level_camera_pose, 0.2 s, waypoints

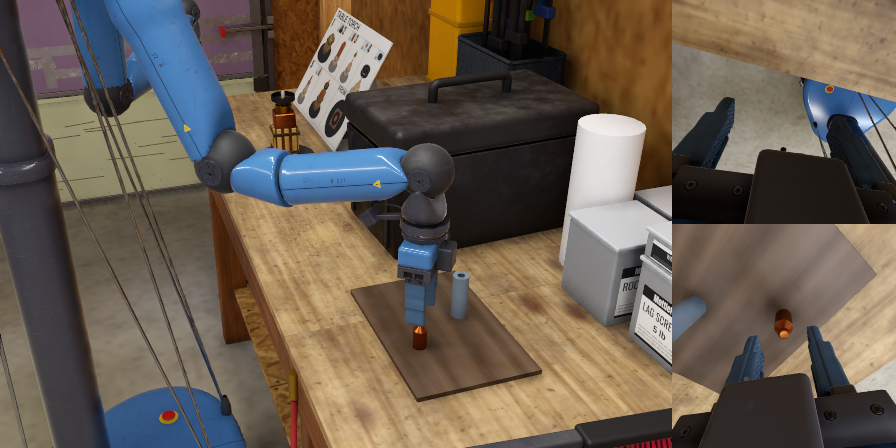R 119 645 954, 0 100 0, -37 0 -93, 45. L -360 607 1797, 1 100 2, 37 1 -93, 94. Base. Camera 728, -1 47 88, 100 1 0
R530661489500600500463500407045 L410652699501600502537501407094 B500500500

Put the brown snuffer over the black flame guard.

R530663489
